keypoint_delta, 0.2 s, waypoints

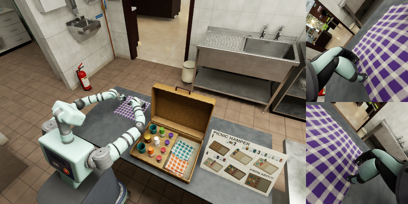R -155 1113 1050, 0 100 -1, 47 1 88, 44, tips 12 11 105, 18 67 105, 3 68 105. L -347 1111 1153, 0 100 0, -47 0 -88, 44, tips 13 -11 104, 18 -67 105, 4 -67 105. Base. Camera 1944, -3 70 71, 100 5 0

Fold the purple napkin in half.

R499510498498500497502500505t500499500i500499500m500500500 L500512497t500500500m500499500 B500501500
